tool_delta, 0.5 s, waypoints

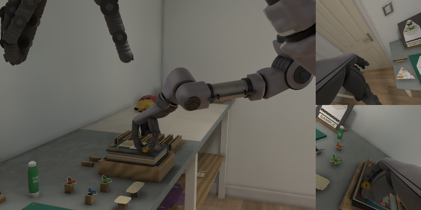R -34 313 1008, 0 100 -1, -90 1 44, 16, tips 15 28 124, 22 60 125, 5 58 125, -12 41 58, -27 38 53. L -94 14 399, 0 100 0, 98 0 21, 96, tips 15 12 123, 26 -105 124, 5 -106 125, -16 -106 122, -40 -102 103. Base. Camera 407, 0 18 98, 100 -1 0

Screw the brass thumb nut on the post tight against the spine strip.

R499499499498500625485t502514496i499493497m500494497r500503498l500501499 L500500500 B500500500
